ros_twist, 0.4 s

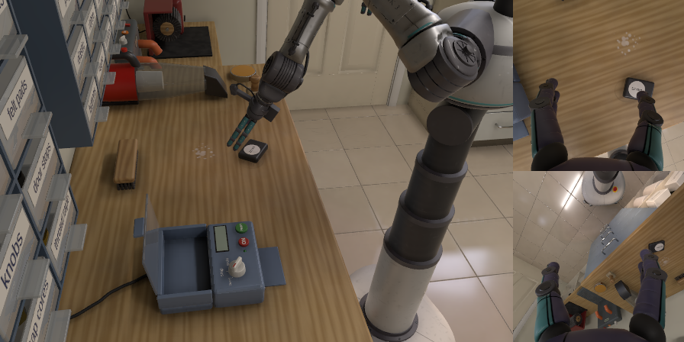R 254 -64 323, 0 0 -100, 0 100 0, 83, tips 0 -50 96, 8 49 97, -8 49 97. L 351 302 134, 44 18 -88, 33 -94 -3, 83, tips 0 49 96, 8 -48 97, -8 -48 97. Camera -146 927 697, 45 -62 -64, -80 -60 2

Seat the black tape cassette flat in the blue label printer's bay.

right_twist: {linear: {x: 0.001, y: -0.001, z: 0.001}, angular: {x: 0.00, y: 0.00, z: 0.00}}
right_gripper: {position: 0.083}
right_thumb: {thumb_x: 0.000, thumb_y: 0.000, thumb_z: 0.000}
right_index: {index_x: 0.000, index_y: 0.000, index_z: 0.000}
right_middle: {middle_x: 0.000, middle_y: 0.000, middle_z: 0.000}
left_twist: {linear: {x: 0.033, y: -0.210, z: -0.102}, angular: {x: -0.04, y: -0.01, z: -0.25}}
left_gripper: {position: 0.083}
left_thumb: {thumb_x: 0.000, thumb_y: 0.000, thumb_z: 0.000}
left_index: {index_x: 0.000, index_y: 0.000, index_z: 0.000}
left_middle: {middle_x: 0.000, middle_y: 0.000, middle_z: 0.000}
